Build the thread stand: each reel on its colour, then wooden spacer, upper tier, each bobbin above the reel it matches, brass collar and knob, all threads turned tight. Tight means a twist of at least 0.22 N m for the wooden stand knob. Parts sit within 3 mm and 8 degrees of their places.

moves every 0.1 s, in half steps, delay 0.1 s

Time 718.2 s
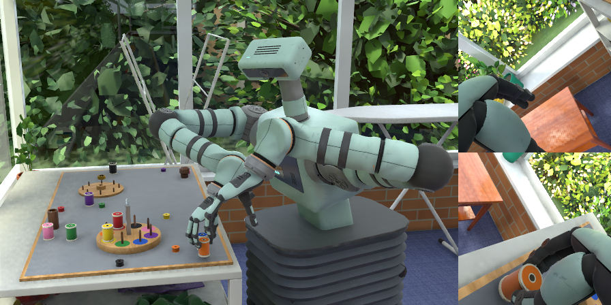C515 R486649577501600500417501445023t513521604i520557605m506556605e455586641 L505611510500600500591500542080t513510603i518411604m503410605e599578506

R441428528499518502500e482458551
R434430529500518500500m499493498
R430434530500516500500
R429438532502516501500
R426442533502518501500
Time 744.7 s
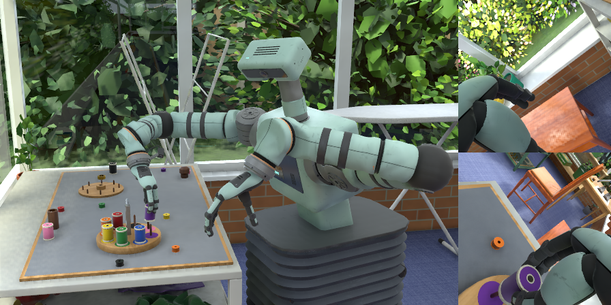C515 R448636603500600500542500409022t512520604i520555606m506554605e445597695 L505611510500600500591500542080t513510603i518411604m503410605e599579506

R497500501502500490500t503514497i499489497m499496499
R498502499502500488500
R500504500500500487500
R500506500
R501510503501500498500
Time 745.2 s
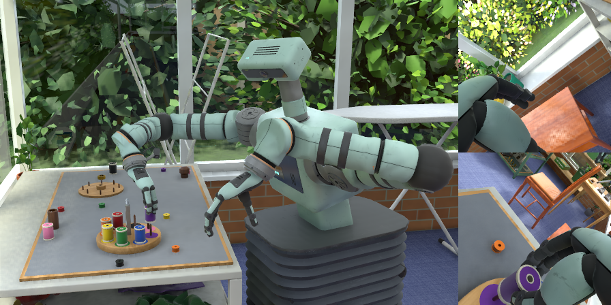C515 R448637602509600501542497409022t513520605i521554606m505554605e445599693 L505611510500600500591500542080t513510603i518411604m503410605e599579506

R501514503
R501516503
R501518503
R501520503
R501520503
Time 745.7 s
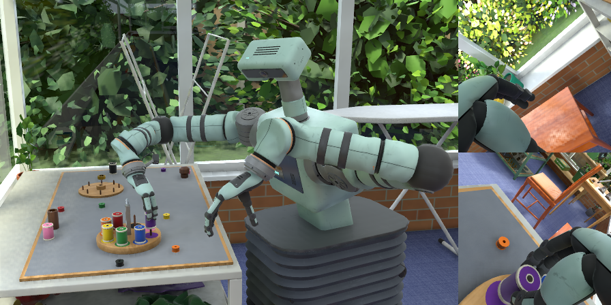C515 R448642602510599502542497409021t513520605i521554606m505554605e445602693 L505611510500600500591500542080t513510603i518411604m503410605e599579506

R502520501
R502516501
R501510503
hold
hold
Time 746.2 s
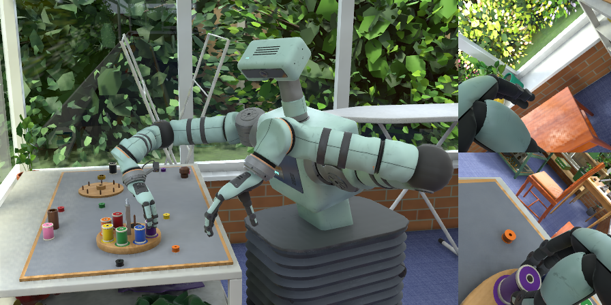C515 R448647602510599502542497409021t513520605i521554606m505554605e445605693 L505611510500600500591500542080t513510603i518411604m503410605e599579506

Rt502511497i498491497m500498499
Rt501504499i499497499m500499500
Rt500499500i500501500m500501500
R501496503t500499500i500502500m500502500
Rt500498500i500502500m500502500
R501494503t500498500i500502500m500503500
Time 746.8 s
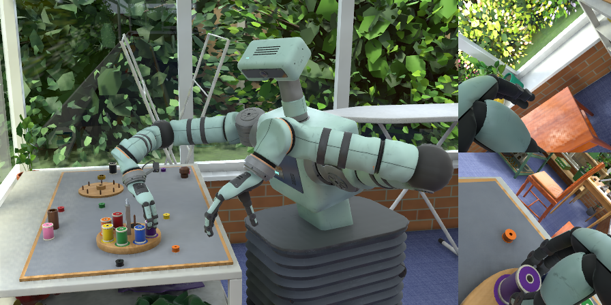C515 R448647602510599502542497409025t513518605i521556606m505555605e446605693 L505611510500600500591500542080t513510603i518411604m503410605e599579506

R502482501t500495500i500506500m500506500
R499462502500502500500t500495500i500509499m500508500
R492434504500512500500t500497500i499507499
R484414503499524502500
R471418504499530502500i499501500m501502500
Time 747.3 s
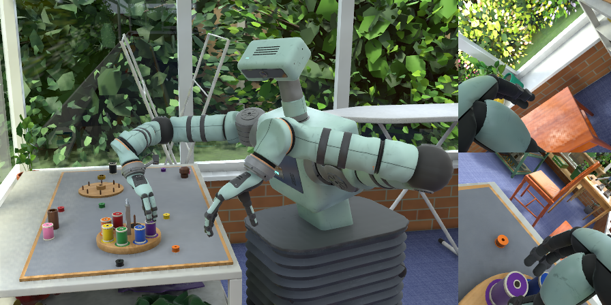C515 R447639602510599501538497407037t513514605i521564605m505563605e445600694 L505611510500600500591500542080t513510603i518411604m503410605e599579506

R456436505499534502500t500499500i500502500m501503500
R445456506499536502500t500498500m500503500
R440470506501536503500i500502500
R438480507501536503500m500501500
R436488507501538504500
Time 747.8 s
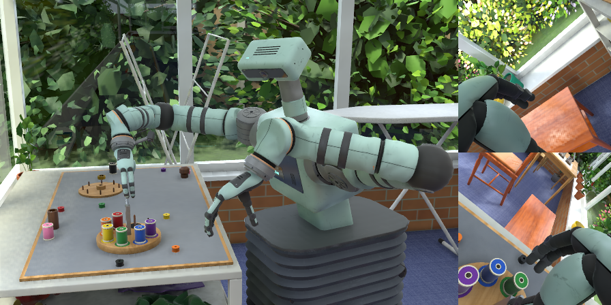C515 R436624603508600499510498400042t513512605i520567605m505566605e446590697 L505611510500600500591500542080t513510603i518411604m503410605e599579506

R436498507501538504500
R436504507501536504500e500490494
R434508506501536504500
R431510507501536503500
R431516507501536503500
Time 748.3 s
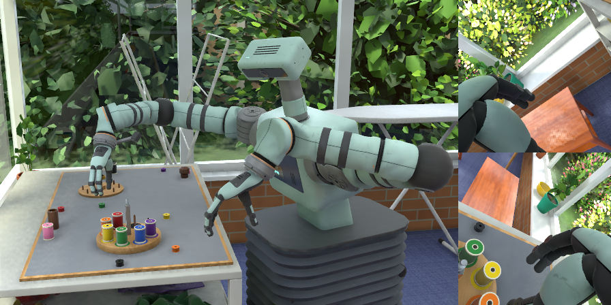C515 R415624604505600497471499404043t513512605i520567605m505567605e446587696 L505611510500600500591500542080t513510603i518411604m503410605e599578506

R432520505501536504500
R434522506501538504500
R434524506503538503500
R437528505503536503500
R438530505503536503500
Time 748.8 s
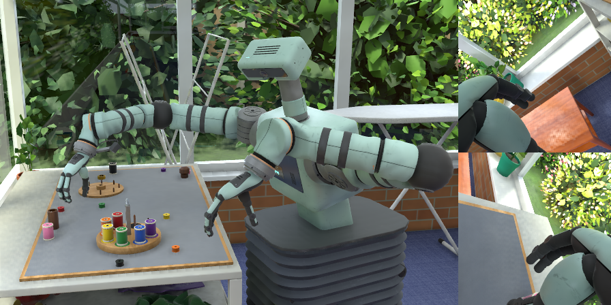C515 R396630606503600498439500421043t513512605i520567605m505567605e445588690 L505611510500600500591500542080t513510603i518411604m503410605e599578506

R441532504501536503500
R445534504501536503500
R452534504503536503500
R460532505503534503500
R478524503501526503500
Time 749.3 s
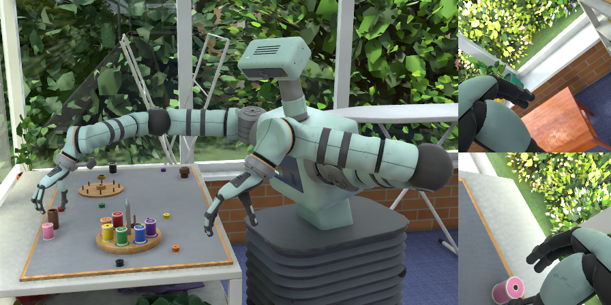C515 R379639607501600499416500446043t513512605i520567605m505567605e444592679 L505611510500600500591500542080t513510603i518411604m503410605e599578506

R491516501501516503500
R499506502502508501500
hold
R503498503
hold
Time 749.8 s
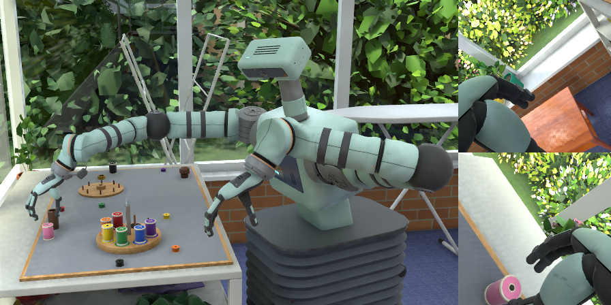C515 R376643607500600501409500458043t513512605i520567605m505567605e444593674 L505611510500600500591500542080t513510603i518411604m503410605e599578506

hold
hold
R504498501
hold
R504498501
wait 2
R503506503
R502518505
R502526505497500501500
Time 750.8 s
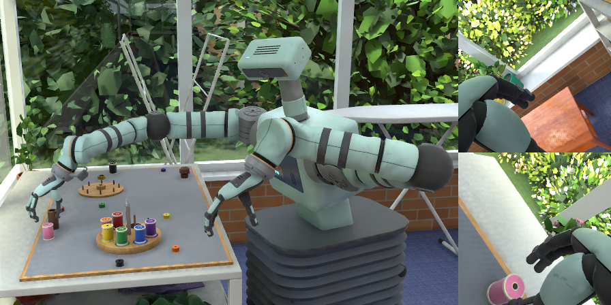C515 R376645607500600501409500458043t513512605i520567605m505567605e444594674 L505611510500600500591500542080t513510603i518411604m503410605e599578506

R501530503t500503500i500497500m500497500
R501524503500500500500t500505500i500495500m500495500e502510488
R503516503t500505500
R504506501t500505500i500495500m500495500
Rt500505500i500495500m500495500
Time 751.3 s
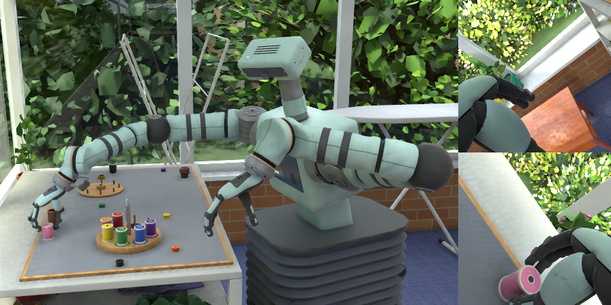C515 R376652607500600500409500458034t513516605i520563605m505562605e444597674 L505611510500600500591500542080t513510603i518411604m503410605e599578506

Ri500495500m500495500
Rt500505500i500495500m500495500
Rt500505500i500495500m500495500
Rt500500499i500495500m500501500
R501494503t500503499i500499500m500499499
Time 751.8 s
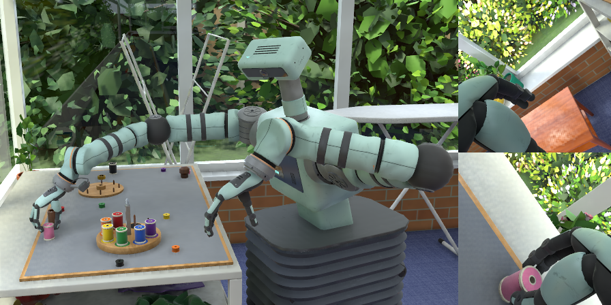C515 R376652607500600500409500458024t513520605i520556605m505557606e444597674 L505611510500600500591500542080t513510603i518411604m503410605e599578506

R503482503t500509498i499498499m500496499
R508464503t501515497i499496499m500494498
R524442504t501511498i499496499m500495499
R542424507
R560422509t501510497i499495498m500494498
